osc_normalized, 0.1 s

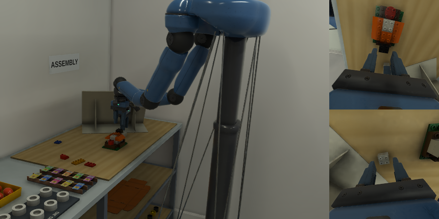R 541 -223 67, 0 0 -100, -13 99 0, 46. L 507 -92 141, 0 0 -100, 100 -1 0, 37. Base. Camera -324 1533 690, 32 -92 -25, -94 -34 6

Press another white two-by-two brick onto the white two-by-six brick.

[0.001, 0.000, -0.011, 0.000, 0.000, 0.000, 0.03, 0.000, 0.000, 0.000, 0.000, 0.000, 0.000, 0.20, 0.000, 0.000, 0.000]
